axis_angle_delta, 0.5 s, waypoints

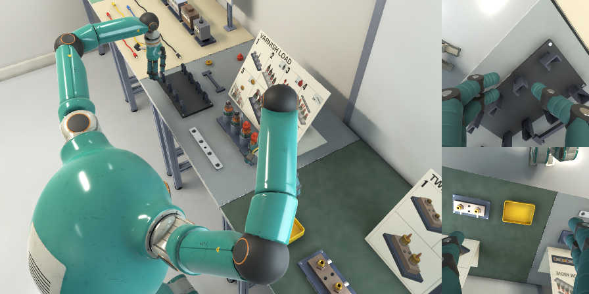R 328 -293 362, 0 0 -100, 0 100 0, 126, tips 0 -75 146, 12 74 147, -12 74 147. L 527 482 109, 1 0 -100, 88 48 1, 40, tips 0 29 145, 12 -28 147, -12 -28 147. Base. Camera -135 -647 1144, 42 49 -76, 73 -68 -4

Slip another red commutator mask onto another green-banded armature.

right position: 0.0 0.0 0.0
left position: 0.0 0.0 0.0; index: 0.0 0.1 0.0; middle: 0.0 0.0 0.0
base: 0.0 2.0 -2.4
